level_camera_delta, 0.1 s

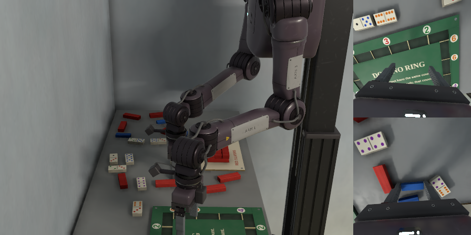R -1 797 1331, 0 100 0, 6 0 100, 61. L 30 738 969, 0 100 0, 36 0 93, 90. Base. Camera 813, 0 41 91, 100 0 0

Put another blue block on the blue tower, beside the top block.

R500501500499500500460 L500500500 B500500500
